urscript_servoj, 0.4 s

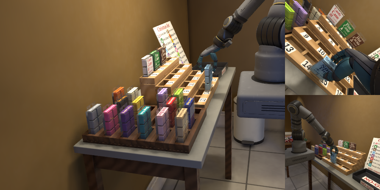R joints 126 31 74 138 5 11 -63, 319 -213 911, 0 0 -100, 100 -3 0, 39, tips 13 14 105, 18 65 106, 3 65 105. Torso joints 572. Base. Camera 131 1097 1259, 35 -88 -32, -94 -33 -10
servoj([2.2040, 0.5492, 1.2906, 2.4165, 0.0845, 0.1906, -1.1075])
rq_move(133)
set_thumb([0.013, 0.014, 0.105])
set_index([0.018, 0.065, 0.106])
set_middle([0.003, 0.065, 0.105])
set_torso([0.572])
set_base([0.000, 0.000, 0.0000])

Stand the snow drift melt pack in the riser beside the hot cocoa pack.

servoj([2.1912, 0.5609, 1.2751, 2.4153, 0.0755, 0.1854, -1.1145])
rq_move(132)
set_thumb([0.013, 0.013, 0.105])
set_index([0.018, 0.064, 0.106])
